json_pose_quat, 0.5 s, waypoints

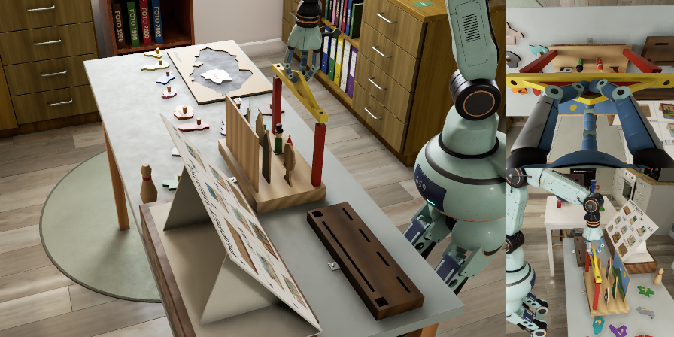R 409 -184 1157, 4 0 -100, 50 86 2, 7, tips 0 -9 145, 6 2 146, -17 9 147. Base. Camera 1045 1132 1878, -29 -76 -58, -94 35 1
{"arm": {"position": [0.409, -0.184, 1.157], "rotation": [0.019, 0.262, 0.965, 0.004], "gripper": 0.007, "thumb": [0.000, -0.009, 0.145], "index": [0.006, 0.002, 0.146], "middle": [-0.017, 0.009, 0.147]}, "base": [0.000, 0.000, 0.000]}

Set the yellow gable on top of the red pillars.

{"arm": {"position": [0.409, -0.183, 1.139], "gripper": 0.000, "thumb": [0.000, -0.003, 0.143], "index": [-0.002, -0.001, 0.142], "middle": [-0.007, 0.003, 0.142]}}
